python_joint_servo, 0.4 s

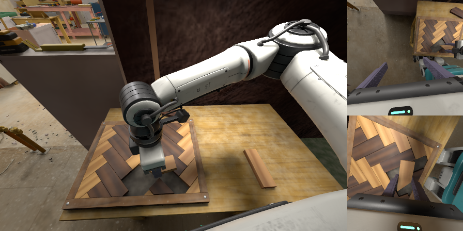R joints 101 14 -99 115 -83 80 8, 320 -5 90, 0 -1 -100, -100 -3 0, 45. L joints -7 138 32 79 137 -113 16, 360 377 449, 0 0 -100, 0 -100 0, 128. Torso joints 379. Base. Head -14 46. Camera 148 -19 489, 67 -17 -72, -24 -97 0
right.servo_j([1.763, 0.249, -1.727, 2.015, -1.447, 1.400, 0.140])
right.gripper.move(0.045)
left.servo_j([-0.120, 2.417, 0.552, 1.374, 2.399, -1.965, 0.279])
left.gripper.move(0.128)
torso.move(0.379)
base.move(0.000, 0.000, 0.000)
head.move(-0.244, 0.802)

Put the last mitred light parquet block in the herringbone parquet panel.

right.servo_j([1.713, 0.053, -1.704, 1.936, -1.478, 1.402, -0.250])
right.gripper.move(0.035)
left.servo_j([-0.121, 2.418, 0.553, 1.374, 2.401, -1.965, 0.281])
